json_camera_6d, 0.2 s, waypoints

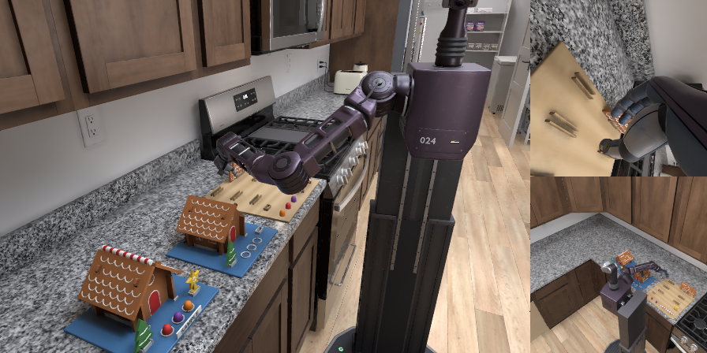R -122 -14 1278, 39 55 74, -77 -24 59, 28, tips 12 19 105, 18 60 105, 3 59 105, -11 60 102, -23 62 92. Base. Camera 1544, -1 -91 -41
{"arm": {"position": [-0.122, -0.014, 1.278], "rotation": [-0.506, 0.797, -0.329, -0.769, -0.245, 0.590], "gripper": 0.028, "thumb": [0.012, 0.019, 0.105], "index": [0.018, 0.060, 0.105], "middle": [0.003, 0.059, 0.105], "ring": [-0.011, 0.060, 0.102], "little": [-0.023, 0.062, 0.092]}, "base": [0.000, 0.000, 0.000]}

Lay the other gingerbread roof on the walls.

{"arm": {"position": [-0.142, -0.015, 1.331], "rotation": [-0.300, 0.939, -0.167, -0.842, -0.178, 0.509], "gripper": 0.029, "thumb": [0.012, 0.018, 0.105], "index": [0.017, 0.060, 0.106], "middle": [0.003, 0.060, 0.105], "ring": [-0.011, 0.060, 0.102], "little": [-0.024, 0.062, 0.092]}, "base": [0.000, 0.000, 0.000]}
